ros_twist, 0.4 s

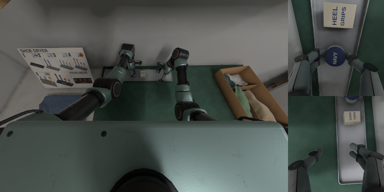R 558 -112 86, 4 40 -92, 100 0 5, 70, tips 0 -44 145, 12 43 146, -12 43 147. L 627 95 35, 0 -1 -100, -100 0 0, 42, tips 0 29 145, 12 -29 146, -12 -31 146. Base. Head 0 66. Camera 115 0 705, 41 0 -91, 0 -100 0

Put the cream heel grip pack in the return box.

right_twist: {linear: {x: 0.049, y: 0.060, z: -0.007}, angular: {x: 0.06, y: 0.04, z: 0.00}}
right_gripper: {position: 0.070}
right_thumb: {thumb_x: 0.000, thumb_y: 0.000, thumb_z: 0.000}
right_index: {index_x: 0.000, index_y: 0.000, index_z: 0.000}
right_middle: {middle_x: 0.000, middle_y: 0.000, middle_z: 0.000}
left_twist: {linear: {x: -0.028, y: 0.045, z: 0.060}, angular: {x: -0.05, y: 0.00, z: 0.00}}
left_gripper: {position: 0.027}
left_thumb: {thumb_x: 0.000, thumb_y: 0.000, thumb_z: 0.000}
left_index: {index_x: 0.000, index_y: 0.000, index_z: 0.000}
left_middle: {middle_x: 0.000, middle_y: 0.000, middle_z: 0.000}
cmd_vel: {linear: {x: 0.000, y: 0.000}, angular: {z: 0.000}}
head: {pan: 0.00, tilt: 0.00}
